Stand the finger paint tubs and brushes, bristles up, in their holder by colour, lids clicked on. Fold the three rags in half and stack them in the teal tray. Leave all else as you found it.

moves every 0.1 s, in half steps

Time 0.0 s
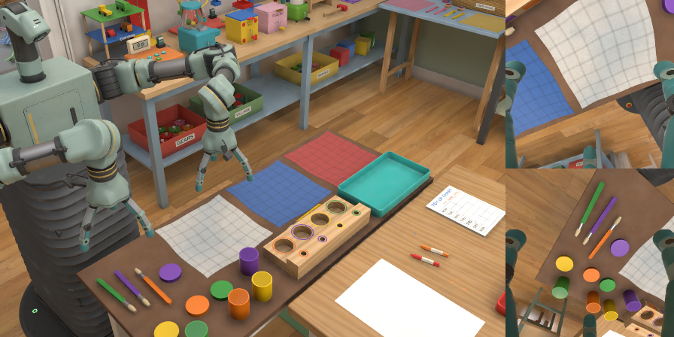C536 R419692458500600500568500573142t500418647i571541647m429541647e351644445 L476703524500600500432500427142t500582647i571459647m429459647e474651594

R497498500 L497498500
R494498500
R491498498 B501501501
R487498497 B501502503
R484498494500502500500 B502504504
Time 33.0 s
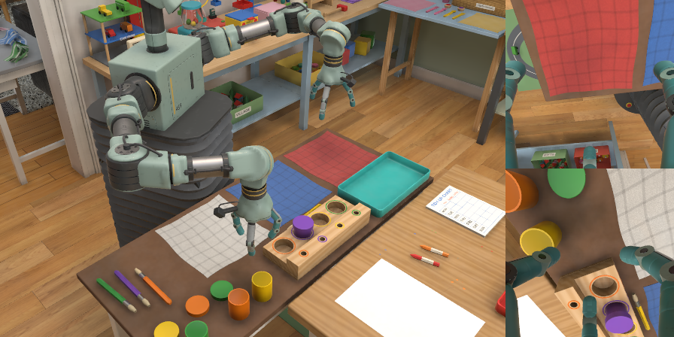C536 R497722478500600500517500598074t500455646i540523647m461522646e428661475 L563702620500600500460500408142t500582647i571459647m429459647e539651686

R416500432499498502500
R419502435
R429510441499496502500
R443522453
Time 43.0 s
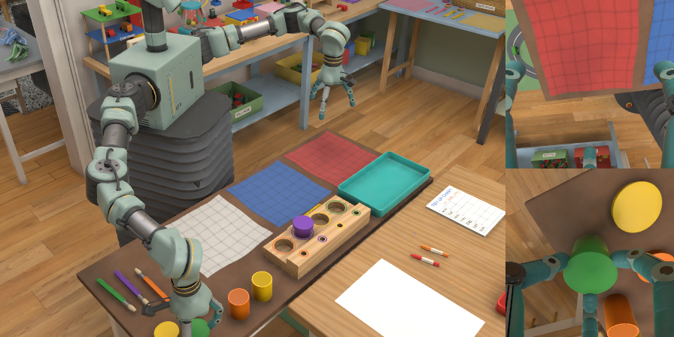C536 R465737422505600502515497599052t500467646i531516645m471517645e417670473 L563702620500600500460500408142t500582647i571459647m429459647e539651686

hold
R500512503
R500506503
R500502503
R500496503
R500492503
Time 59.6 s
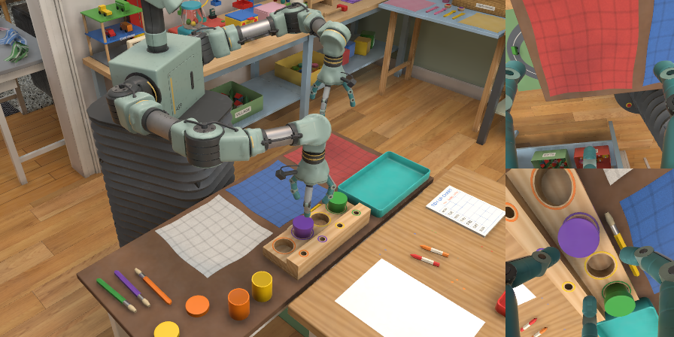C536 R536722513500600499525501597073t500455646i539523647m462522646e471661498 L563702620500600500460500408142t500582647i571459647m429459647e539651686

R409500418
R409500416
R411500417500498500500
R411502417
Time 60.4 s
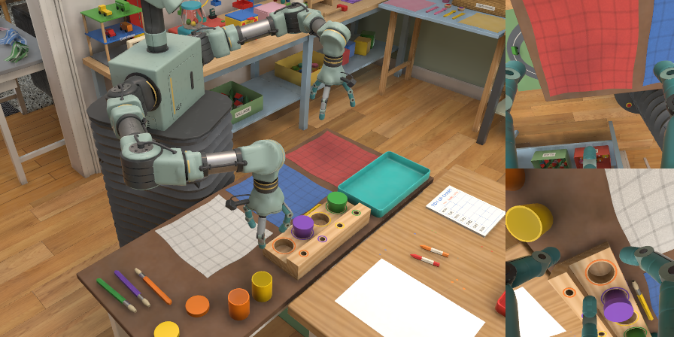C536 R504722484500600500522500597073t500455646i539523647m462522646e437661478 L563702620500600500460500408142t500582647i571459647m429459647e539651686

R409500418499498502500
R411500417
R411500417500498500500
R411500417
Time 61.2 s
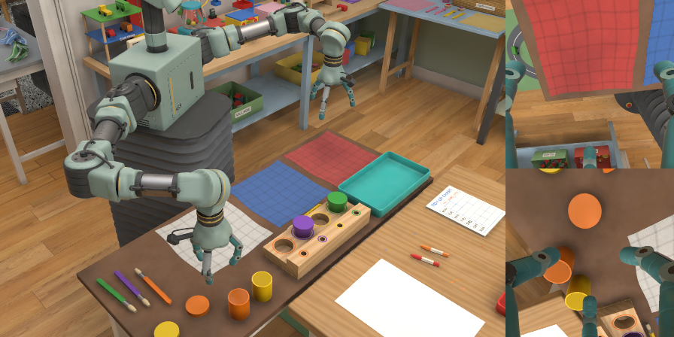C536 R472722455500600500519500598073t500455646i539523647m462522646e407663473 L563702620500600500460500408142t500582647i571459647m429459647e539651686

R411500417
R411500417500498500500
R411500417
R414500419499498502500
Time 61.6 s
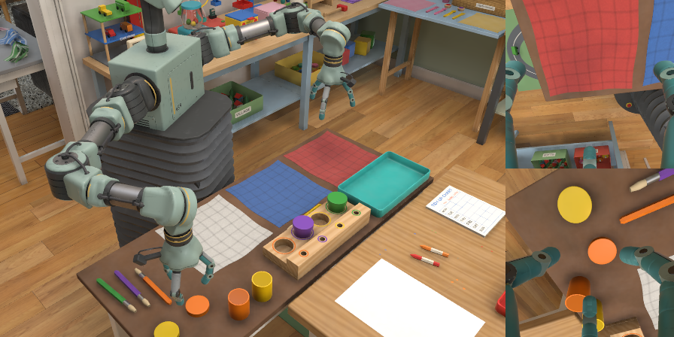C536 R456722440501600500518500598073t500455646i539523647m462522646e396665474 L563702620500600500460500408142t500582647i571459647m429459647e539651686

R424510431499498502500
R443520447
R465536467
R483544483
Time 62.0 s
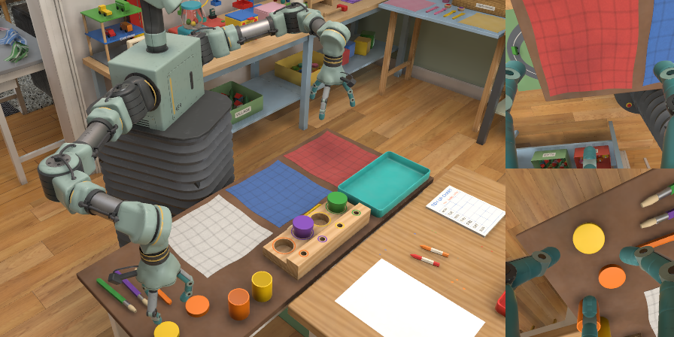C536 R447725431500600500517500599073t500455646i539523647m462522646e392666475 L563702620500600500460500408142t500582647i571459647m429459647e539651686

R494544495
R500536500
R502522501
R503510503
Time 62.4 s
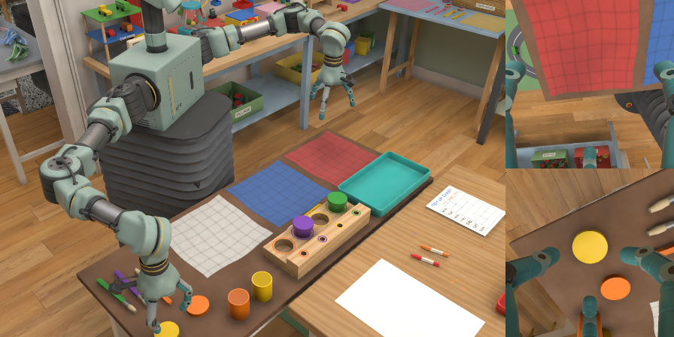C536 R446732430500600500517500598073t500455646i539523647m462522646e392668475 L563702620500600500460500408142t500582647i571459647m429459647e539651686

hold
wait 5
R502498504
hold
hold
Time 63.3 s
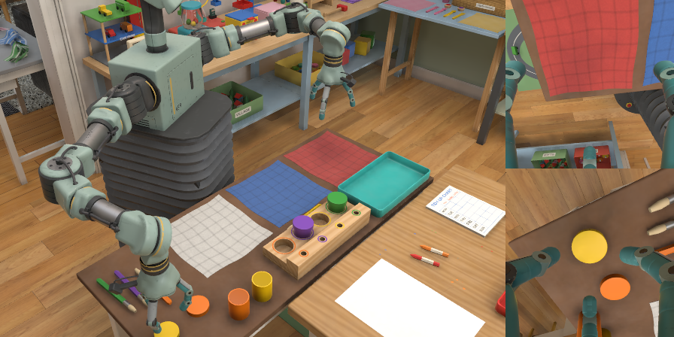C536 R446732431500600500517500598073t500455646i539523647m462522646e391668475 L563702620500600500460500408142t500582647i571459647m429459647e539651686

R502498501
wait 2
R502508501
R503520503
R502528501
R502532501
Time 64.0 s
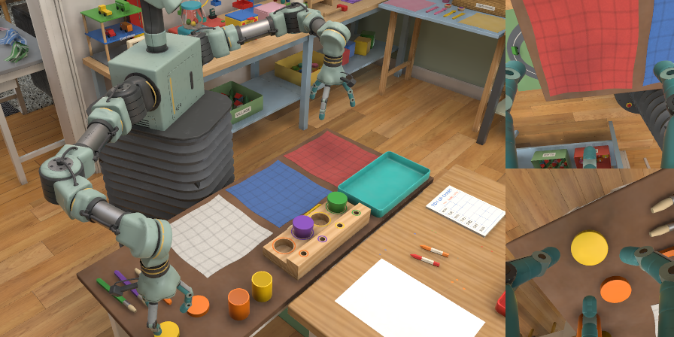C536 R446734431500600500517500598073t500455646i539523647m462522646e392668475 L563702620500600500460500408142t500582647i571459647m429459647e539651686

R502530501
R503530503
R502530501
R502530501
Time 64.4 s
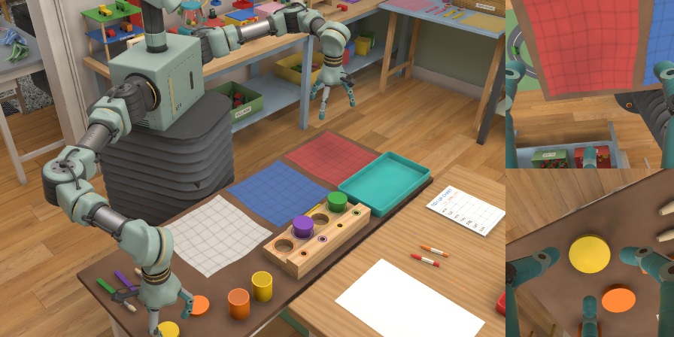C536 R446740431500600500517500598073t500455646i539523647m462522646e392670475 L563702620500600500460500408142t500582647i571459647m429459647e539651686

R502530501
R502530501e510502498 Le501496493
R502530501
R502528501
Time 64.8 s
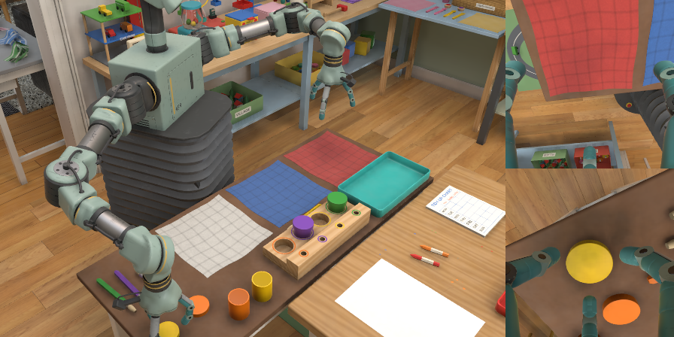C536 R446745430500600500517500599073t500455646i539523647m462522646e393670474 L563702620500600500460500408142t500582647i571459647m429459647e539651686

R502526501
R500524503
R503516503
hold
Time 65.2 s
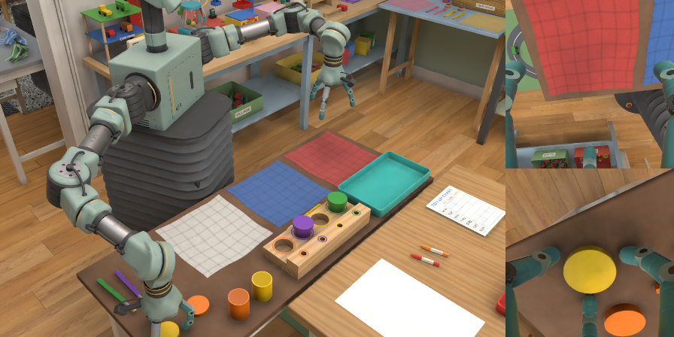C536 R446749430500600500517500598073t500455646i539523647m462522646e394671474 L563702620500600500460500408142t500582647i571459647m429459647e539651686

hold
hold
Rt500504501i496498500m503498501
Rt500512501i489494500m510494501
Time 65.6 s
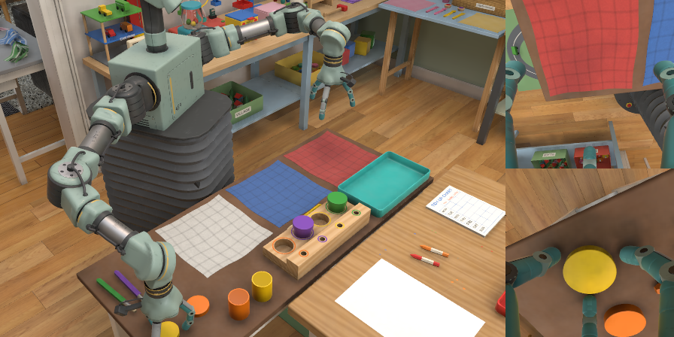C536 R446750431500600500517500598071t500457647i539522647m463521647e395671474 L563702620500600500460500408142t500582647i571459647m429459647e539651686

Rt500512500m510494500
Rt500506500i489494500m510494500
R499502502i499500500m505497500
Rt500508498i492495498m507496498
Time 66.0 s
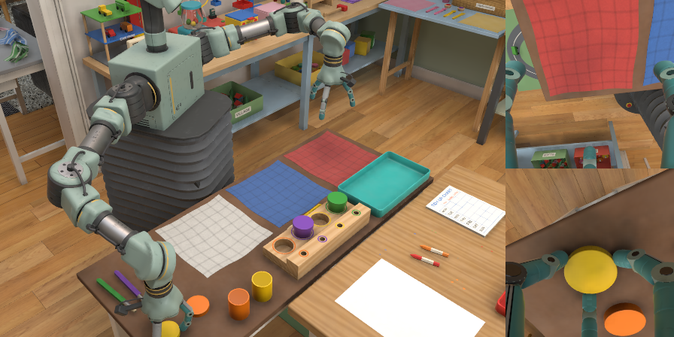C536 R446750431500600500517500599056t500465647i532519647m469518647e395671474 L563702620500600500460500408142t500582647i571459647m429459647e539651686

Rt500520493i478487491m521488491
Rt500529488i466480482m533481482
Rt500528488i466479482m533481482
Rt500526489i467479483m531482484
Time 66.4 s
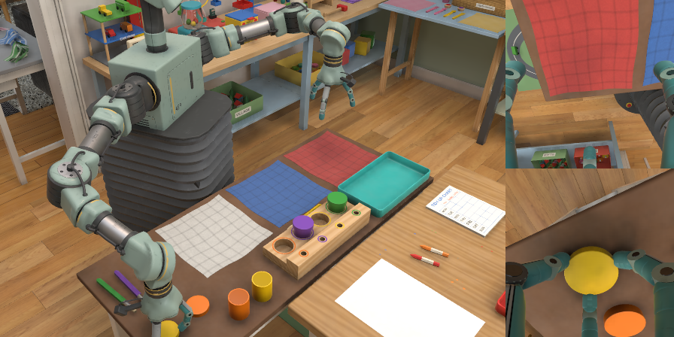C536 R446750431500600500517500598052t500468646i531519646m471517646e394671474 L563702620500600500460500408142t500582647i571459647m429459647e539651686

Ri469480484
Rt500525490m530482485
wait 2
R502482501m530483485
R502462501
R502436501i469479484
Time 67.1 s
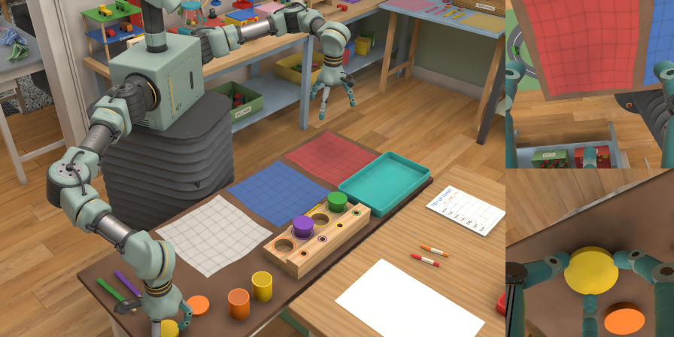C536 R446748430500600500517500598052t500468646i531519646m471517646e394671474 L563702620500600500460500408142t500582647i571459647m429459647e539651686

R503420503
R503410503
R506410505
R519424511
